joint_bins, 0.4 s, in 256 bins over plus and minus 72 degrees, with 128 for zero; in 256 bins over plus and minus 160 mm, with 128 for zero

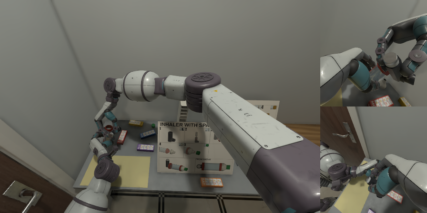R joints 94 -1 -100 63 122 -76 -25, 569 241 197, -48 -35 -81, -12 94 -33, 20, tips 22 35 153, 34 76 154, 9 75 154. L joints 0 19 -12 117 128 53 -51, 615 303 106, 89 -10 -44, -23 -94 -26, 40, tips 22 -25 153, 34 -86 154, 9 -86 155. Torso joints 550. Base. Camera 137 -4 737, 76 -3 -65, -5 -100 0

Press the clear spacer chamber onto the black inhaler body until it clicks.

128 122 141 113 129 113 121 12 127 128 129 127 127 128 128 128 128 132 130 117 130 122 137 104 54 128 128 128 128 128 128 128 128 128 128 128 128 128
